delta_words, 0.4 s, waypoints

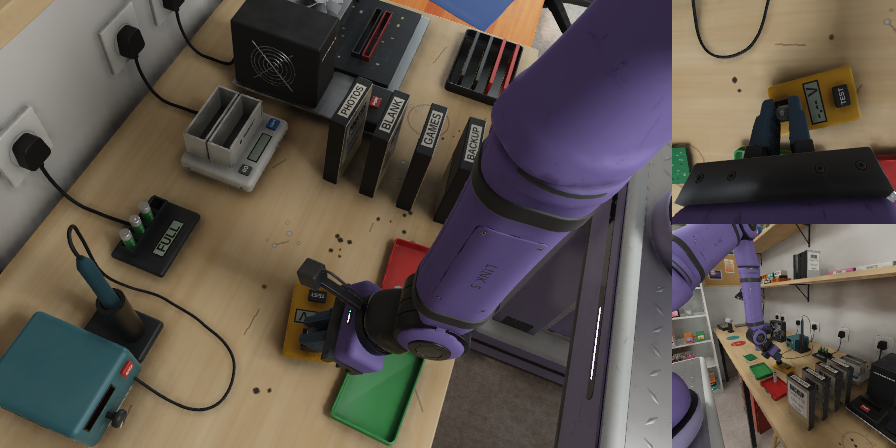R 37 654 220, -60 79 14, 22 0 97, 13. Camera 719, 8 86 51, 100 -9 0

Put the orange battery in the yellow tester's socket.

R right 0 tipaway 0 close 13
